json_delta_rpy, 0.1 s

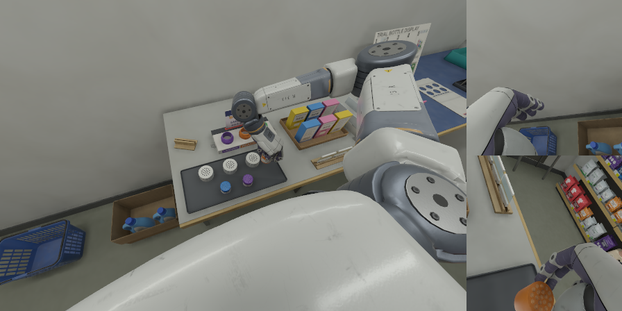R 345 -289 118, 0 0 -100, -81 -59 0, 33, tips 15 22 124, 24 70 125, 7 70 125, -10 40 61, -21 39 55. L 419 306 451, 0 0 -100, -93 -36 0, 96, tips 15 12 123, 21 -106 124, 4 -106 125, -13 -107 122, -28 -104 102. Base. Head -26 57. Camera 112 -31 608, 49 -24 -84, -44 -90 0

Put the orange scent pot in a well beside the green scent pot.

{"right": {"position": {"x": 22.4, "y": -2.1, "z": 2.2}, "rotation": {"roll": 0.2, "pitch": -0.1, "yaw": -0.1}, "grip": 0.19}}
